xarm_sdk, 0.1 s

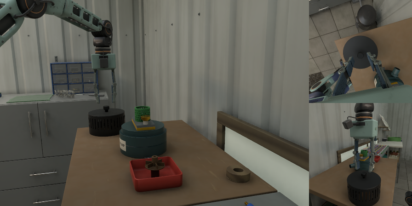R 450 444 146, 0 0 -100, 100 -1 0, 50. Camera 409 -653 326, 22 96 -19, 97 -23 -2
arm.set_servo_cartesian([450.1, 443.7, 145.9, 179.8, -0.1, 89.3])
arm.set_gripper_position(308)

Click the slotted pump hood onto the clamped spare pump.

arm.set_servo_cartesian([450.5, 443.9, 141.8, 179.8, 0.0, 89.3])
